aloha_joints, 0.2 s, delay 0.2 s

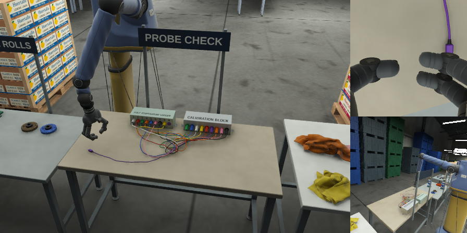R joints -19 110 -95 99 30 16 -140, -11 -892 78, 10 10 -99, -57 -81 -14, 24, tips 0 -24 158, 15 23 160, -15 22 160. Torso joints 908. Base. Camera 648 -2255 1123, -12 83 -54, 99 15 0
[-0.335, 1.918, -1.651, 1.720, 0.525, 0.281, -2.449, 0.16, 0.000, -0.024, 0.158, 0.015, 0.023, 0.160, -0.015, 0.022, 0.160, 0.908, 0.000, 0.000, 0.000]

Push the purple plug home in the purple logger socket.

[-0.414, 1.895, -1.581, 1.643, 0.412, 0.248, -2.671, 0.16, 0.000, -0.024, 0.158, 0.015, 0.023, 0.160, -0.015, 0.022, 0.160, 0.908, 0.000, 0.000, 0.000]
